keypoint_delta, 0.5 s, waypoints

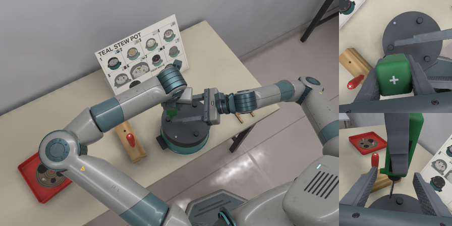R 25 935 442, -90 44 7, 7 0 100, 72. L 8 899 447, 2 98 20, 100 0 -7, 42. Base. Camera 1227, 0 91 42, 100 0 0

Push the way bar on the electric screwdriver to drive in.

R488506514499500501499500501 L500499500491500500511499499 B500500500
